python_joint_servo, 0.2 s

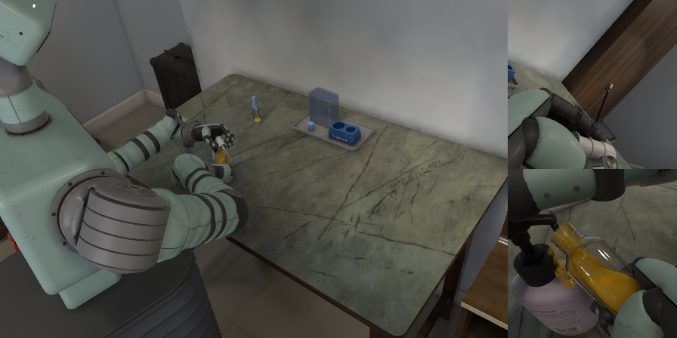R joints 54 -10 -82 59 162 67 -41, 415 241 59, 20 76 -62, 83 -47 -30, 0, tips -6 14 97, 17 29 65, 5 24 60. L joints 10 16 12 82 133 -95 30, 423 192 180, -28 -96 0, -96 28 0, 14, tips 14 -25 104, 17 -51 104, 3 -53 105. Torso joints 304. Base. Camera -11 -693 887, 39 66 -64, 79 -60 -14
right.servo_j([0.944, -0.182, -1.433, 1.038, 2.820, 1.175, -0.708])
right.gripper.move(0.000)
right.move_thumb(-0.006, 0.014, 0.097)
right.move_index(0.017, 0.029, 0.065)
right.move_middle(0.005, 0.024, 0.060)
left.servo_j([0.180, 0.287, 0.202, 1.433, 2.325, -1.664, 0.530])
left.gripper.move(0.014)
left.move_thumb(0.014, -0.025, 0.104)
left.move_index(0.017, -0.051, 0.104)
left.move_middle(0.003, -0.053, 0.105)
torso.move(0.304)
base.move(0.000, 0.000, 0.000)

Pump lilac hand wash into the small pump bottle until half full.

right.servo_j([0.955, -0.168, -1.455, 1.038, 2.808, 1.153, -0.739])
right.gripper.move(0.002)
right.move_thumb(-0.006, 0.014, 0.098)
right.move_index(0.017, 0.031, 0.059)
right.move_middle(0.005, 0.027, 0.054)
left.gripper.move(0.000)
left.move_thumb(0.014, -0.035, 0.101)
left.move_index(0.017, -0.046, 0.103)
left.move_middle(0.004, -0.048, 0.103)
